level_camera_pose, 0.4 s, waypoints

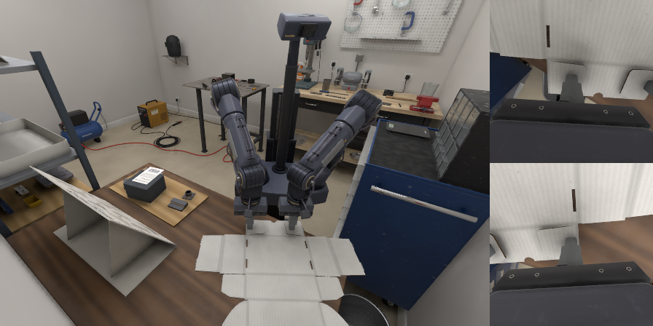R 25 623 556, 0 100 0, -100 0 2, 0. L 178 619 551, 0 100 0, -100 0 2, 0. Base. Camera 640, 1 53 85, 100 -1 0
R506656389500600500400500502000 L545655388500600500400500502000 B500500500

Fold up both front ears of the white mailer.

R503644387500600500400500502000 L554645386500600500400500502000
